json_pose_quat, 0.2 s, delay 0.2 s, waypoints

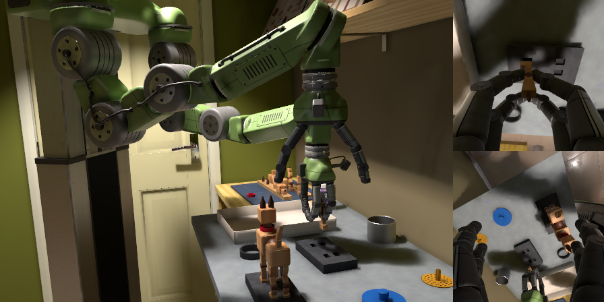R 597 -232 271, 0 0 -100, -99 -14 0, 126, tips 18 -74 147, 18 74 147, -18 74 147, -18 -74 147. L 542 47 103, -2 0 -100, 58 -81 -1, 4, tips 18 10 145, 18 -11 145, -18 -6 146, -18 4 147. Base. Camera 710 -972 436, -36 92 -16, 93 36 -5
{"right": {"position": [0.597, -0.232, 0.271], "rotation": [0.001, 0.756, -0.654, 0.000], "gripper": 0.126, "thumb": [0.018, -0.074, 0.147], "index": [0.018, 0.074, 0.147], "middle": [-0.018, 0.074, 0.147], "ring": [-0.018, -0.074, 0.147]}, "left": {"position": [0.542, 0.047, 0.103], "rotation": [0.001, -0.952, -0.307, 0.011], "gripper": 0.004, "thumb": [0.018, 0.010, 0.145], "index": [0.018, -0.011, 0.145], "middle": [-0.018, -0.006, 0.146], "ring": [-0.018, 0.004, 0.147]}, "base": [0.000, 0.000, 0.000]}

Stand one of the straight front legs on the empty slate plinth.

{"right": {"rotation": [0.000, 0.752, -0.659, 0.000]}, "left": {"position": [0.541, 0.046, 0.081], "rotation": [-0.017, -0.952, -0.302, 0.041], "gripper": 0.000, "thumb": [0.018, 0.000, 0.141], "index": [0.018, 0.003, 0.139], "middle": [-0.018, 0.015, 0.136], "ring": [-0.018, -0.017, 0.135]}, "base": [0.000, 0.001, 0.000]}
